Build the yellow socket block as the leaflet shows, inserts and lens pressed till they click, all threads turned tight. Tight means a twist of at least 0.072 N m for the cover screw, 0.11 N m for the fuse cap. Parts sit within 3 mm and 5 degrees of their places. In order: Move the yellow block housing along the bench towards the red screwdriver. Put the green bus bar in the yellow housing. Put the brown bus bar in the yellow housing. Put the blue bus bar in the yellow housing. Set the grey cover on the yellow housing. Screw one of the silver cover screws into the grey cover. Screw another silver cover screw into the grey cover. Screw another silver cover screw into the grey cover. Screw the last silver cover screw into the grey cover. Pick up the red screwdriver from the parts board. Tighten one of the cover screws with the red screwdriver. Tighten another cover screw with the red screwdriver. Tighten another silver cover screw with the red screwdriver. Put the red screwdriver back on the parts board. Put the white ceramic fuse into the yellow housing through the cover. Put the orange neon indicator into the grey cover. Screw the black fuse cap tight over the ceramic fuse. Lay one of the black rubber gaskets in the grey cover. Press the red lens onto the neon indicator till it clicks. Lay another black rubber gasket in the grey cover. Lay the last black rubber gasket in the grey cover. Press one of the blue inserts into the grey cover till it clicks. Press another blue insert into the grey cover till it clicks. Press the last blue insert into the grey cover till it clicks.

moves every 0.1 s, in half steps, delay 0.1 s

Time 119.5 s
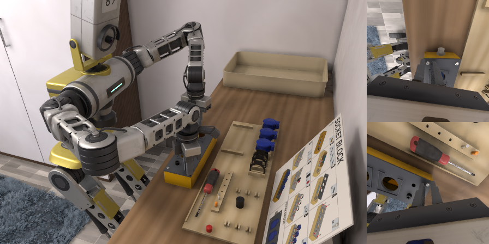C531 R501664442500600500538500407016e452604389 L509664514500600500589500454016e509590583

R500500500500394500500 L500500500500390500500
R500500500500392500500 L500500500500390500500e498488497
R500500500500392500500 L500500500500390500500
R500500500500394500500 L499500498500390500500
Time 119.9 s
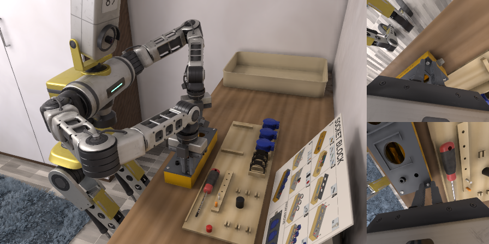C531 R501664442500600500593500464016e452605389 L510664514500600500594500535016e508587583

R500500500500394500500 L500500500500390500500e496488498
R500500500500394500500 L500500500500390500500
R500500500500394500500e500498500 L500500500500390500500
R500500500500392500500 L500500500500390500500
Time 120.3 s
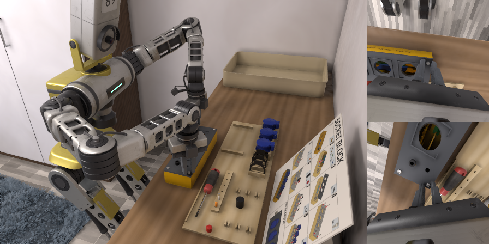C531 R501664442500600500591500542016e452606389 L509664514500600500537500593016e508585582

R500500500500392500500 L500500500500390500500e495482491
R500500500500394500500 L500500500500390500500
R500500500500394500500 L500500500500390500500
R500502500500392500500 L500502500500390500500
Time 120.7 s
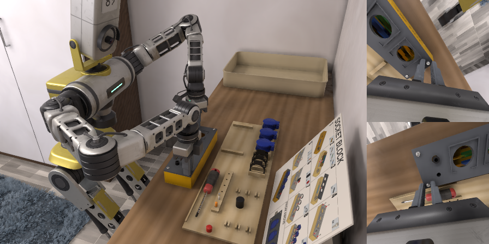C531 R501664442500600500533500595016e452607389 L509664514500600500456500590016e507582581

R500504500500400500500e500498500 L500504500501396502500e498486492
R500504500500438500500 L500502500500436500500
L500502500500478500500
L500500500
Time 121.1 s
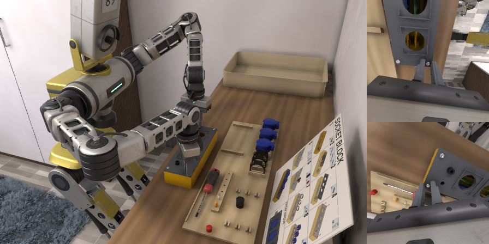C531 R501664442500600500475500597016e452607389 L509664514500600500413500550016e506580579

hold
hold
R500502500
R500502500500500500484 L500502500500500500484
hold
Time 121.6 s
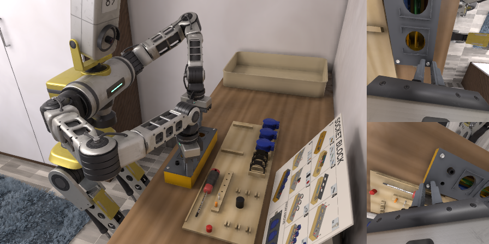C531 R501665442500600500475500597016e452607389 L509664514500600500413500550016e506580579

hold
hold
R500500500500506500500 L500500500500508500500
R500500500500544500500 L500500500500546500500
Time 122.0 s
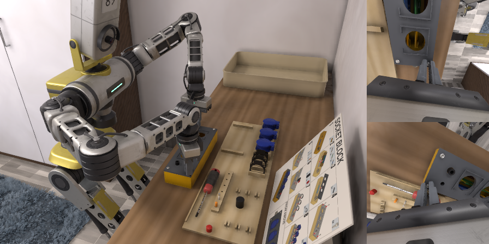C531 R501665442500600500476500597007e452607389 L509665514500600500414500550007e506580579

R500500500500586500500 L500500500500586500500
R500500500500604500500 L500500500500606500500
R500500500500606500500 L500500500500610500500e503510505
R500500500500606500500 L500500500500610500500
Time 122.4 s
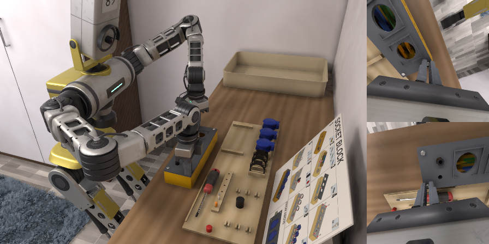C531 R501665442500600500537500593007e452607389 L509665514500600500461500592007e507583581

R500500500500606500500 L500500500500610500500
R500500500500608500500e500492500 L500500500499610498500e501510506
R499500498500608500500 L500500500499610498500
R499500498500606500500 L500500500500610500500
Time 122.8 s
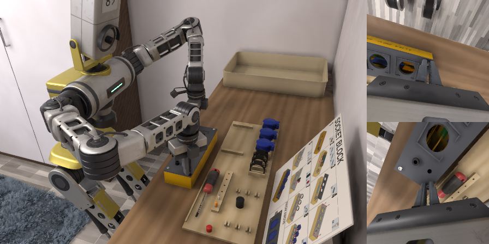C531 R501665442500600500593500537007e452606389 L509665514500600500542500591007e508585582

R500500500500606500500 L500500500500610500500e502510503
R502500499500608500500 L500500500500610500500
R500500500500608500500 L500500500500610500500
R500500500500606500500e500492500 L500500500500610500500e502508503
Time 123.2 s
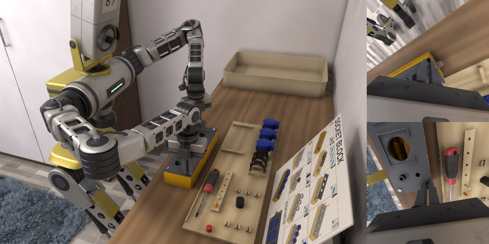C531 R501665442500600500591500458007e452606389 L509665514500600500595500530007e508587582

R500500500500606500500 L500500500500610500500
R500500500500606500500 L500500500500610500500
R500500500500606500500 L500500500500610500500e500506504
R500500500500608500500 L498500501500610500500
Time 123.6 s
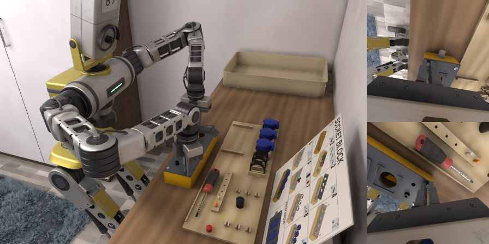C531 R501665442500600500533500406007e452605389 L510665514500600500587500450007e509590583

R498500501500608500500 L498500501500610500500
R498500501500606500500e500492500 L500500500500610500500e501506502
R500500500500606500500 L500500500500610500500
R500500500500608500500 L500500500500610500500
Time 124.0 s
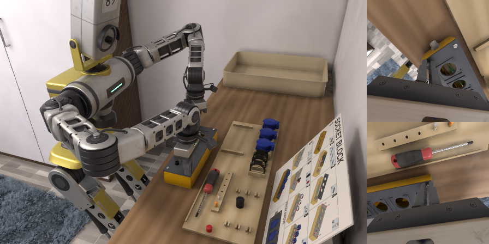C531 R501665442500600500454500411007e452604389 L509665514500600500521500402007e509591584

R500500500500608500500 L500500500500610500500e501506502
R500500500500606500500 L500500500500612500500
R500500500500606500500e501494502 L500500500500612500500
R501500502502606499500 L500500500500610500500
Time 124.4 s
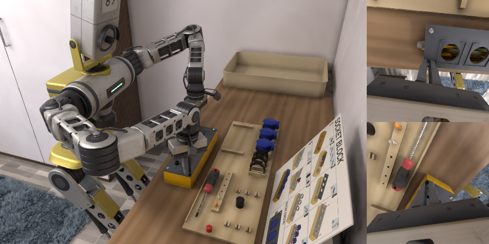C531 R501665442500600500404500472007e452604390 L509665514500600500441500419007e509593584

R501500502502600499500 L501500502500602500500e500502500
R501500502500562500500 L500500500500564500500
R500500500500522500510 L500498500500522500510
R500500500500504500509 L500498500500504500509
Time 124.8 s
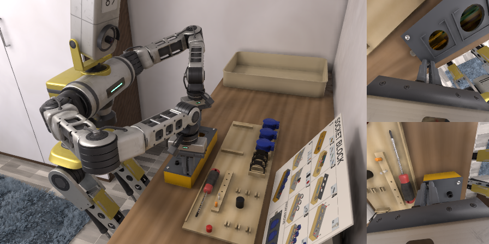C531 R501665442500600500404500529007e452603390 L509665514500600500406500466007e509594584

L500500500
hold
R500498500500492500500 L500500500500492500500
R500496500500454500500 L500498500500452500500
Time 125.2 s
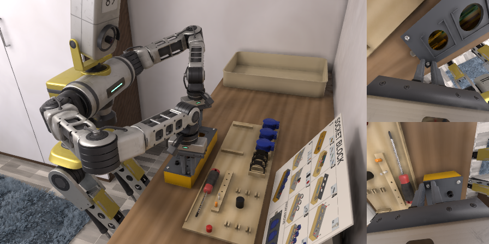C531 R501665442500600500404500529016e452603390 L510665514500600500406500466016e509594584

R500494500500414500500 L500494500500412500500
R500496500500398500500e500498500 L500496500500394500500e497490499
R500500500500394500500 L500498500500390500500
R500500500500392500500 L500500500500390500500
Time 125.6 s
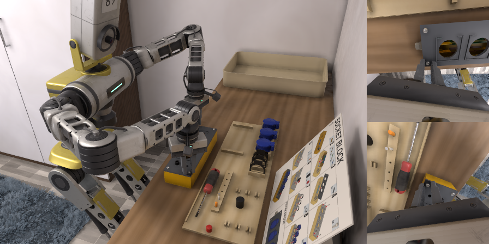C531 R501664442500600500406500467016e452603390 L510664514500600500446500416016e509593584

R500500500500394500500 L500500500500390500500e498490497
R500500500500394500500 L500500500500390500500
R500500500500392500500 L500500500500390500500
R502500499500392500500e500498500 L500500500500390500500e499490498
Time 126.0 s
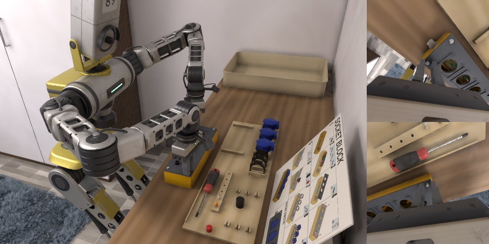C531 R501664442500600500459500409016e452604390 L510664514500600500526500403016e509591584

R502500499500394500500 L500500500500390500500
R500500500500394500500 L500500500500390500500
R500500500500394500500 L500500500500390500500e497488499
R500500500500394500500 L500500500500390500500
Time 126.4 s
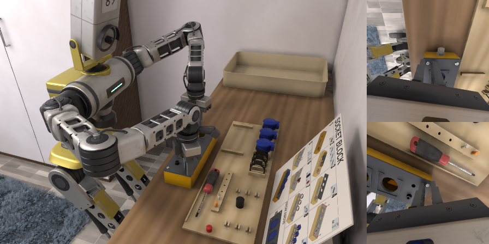C531 R501664442500600500537500407016e452605390 L509664514500600500589500454016e509590583

R500500500500392500500 L500500500500390500500
R500500500500392500500 L500500500500390500500e497488495
R500500500500394500500 L500500500500390500500
R499500498500394500500e500500500 L500500500500390500500
